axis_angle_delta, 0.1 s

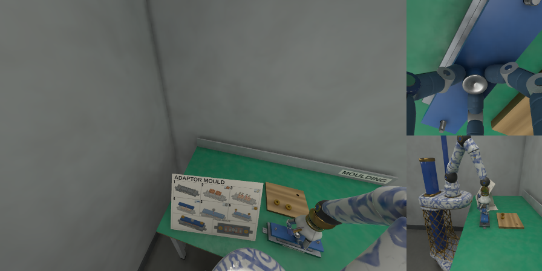R 387 -92 71, 0 0 -100, 98 20 0, 24, tips 0 -19 145, 17 11 145, -17 12 145. Base. Camera 15 192 812, 68 37 -63, 48 -88 0

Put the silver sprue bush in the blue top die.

position: -0.1 0.0 -0.1; rotation: 0.59 0.75 -0.30 0.1; gripper: 3.2; thumb: 0.0 -0.5 0.0; index: 0.4 0.2 0.0; middle: -0.4 0.2 0.1
base: 0.0 0.0 0.0
